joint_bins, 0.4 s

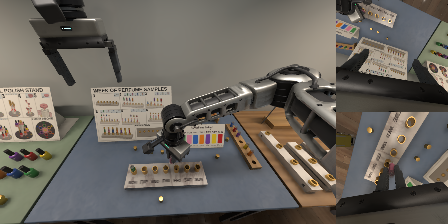R joints 91 27 -107 118 -97 75 -33, 336 -63 129, 0 0 -100, 82 57 0, 15. L joints 121 32 -92 88 -64 105 -120, 432 131 422, 0 0 -100, 0 100 0, 110. Torso joints 442. Base. Camera 124 -13 545, 76 -12 -64, -16 -99 0

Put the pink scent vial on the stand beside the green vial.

120 69 141 80 136 136 142 0 128 128 128 128 128 128 128 255 129 128 128 128
